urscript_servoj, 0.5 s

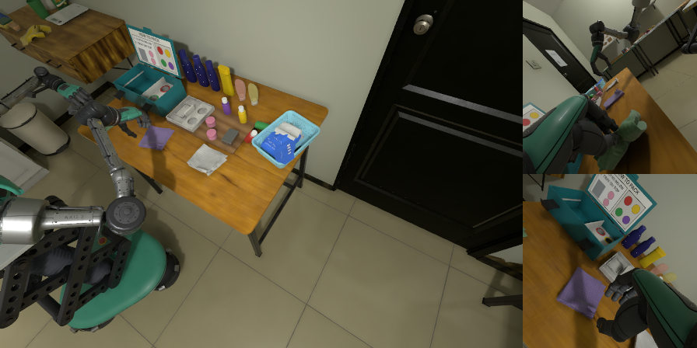R joints 54 44 -43 122 39 -86 41, 521 -124 853, 1 0 -100, 97 22 1, 36, tips 15 21 124, 21 72 125, 4 73 125, -13 72 122, -27 75 109. L joints 48 44 -24 65 115 -92 -90, 534 259 787, 1 -49 -87, 0 87 -49, 0, tips 15 -37 125, 22 -52 126, 4 -52 125, -13 -47 122, -28 -49 109. Torso joints 172. Base. Camera 229 -888 1528, 42 30 -86, 48 -87 -7
servoj([0.9500, 0.7637, -0.7495, 2.1207, 0.6879, -1.4956, 0.7161]) # right
rq_move(158) # right
set_thumb([0.015, 0.021, 0.124]) # right
set_index([0.021, 0.072, 0.125]) # right
set_middle([0.004, 0.073, 0.125]) # right
set_ring([-0.013, 0.072, 0.122]) # right
set_little([-0.027, 0.075, 0.109]) # right
servoj([0.8310, 0.7629, -0.4130, 1.1344, 2.0095, -1.5995, -1.5650]) # left
rq_move(255) # left
set_thumb([0.015, -0.037, 0.125]) # left
set_index([0.022, -0.052, 0.126]) # left
set_middle([0.004, -0.052, 0.125]) # left
set_ring([-0.013, -0.047, 0.122]) # left
set_little([-0.028, -0.049, 0.109]) # left
set_torso([0.172])
set_base([0.000, 0.000, 0.0000])

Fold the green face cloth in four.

rq_move(157) # right
servoj([0.8868, 0.7034, -0.4128, 0.8440, 2.0128, -1.7137, -1.7575]) # left
set_thumb([0.020, -0.075, 0.106]) # left
set_index([0.018, -0.030, 0.116]) # left
set_middle([0.005, -0.041, 0.120]) # left
set_base([0.000, 0.000, 0.0001])
